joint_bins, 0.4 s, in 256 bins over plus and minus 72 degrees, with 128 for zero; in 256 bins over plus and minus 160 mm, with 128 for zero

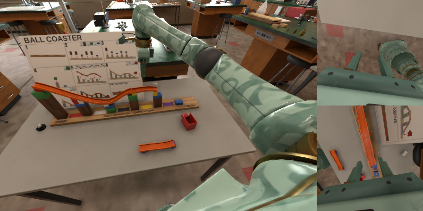R joints 93 23 -62 53 120 -129 4, 644 -230 1026, 4 10 -99, 93 -36 0, 47. L joints 83 74 -73 125 125 -114 62, 395 332 961, 1 -1 -100, -43 -90 0, 50. Torso joints 295. Base. Head -29 46. Camera 152 -41 1331, 60 -34 -72, -49 -87 0

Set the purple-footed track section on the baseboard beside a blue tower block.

128 128 128 128 128 128 128 110 128 128 128 128 128 128 128 117 128 122 112 128 128 128
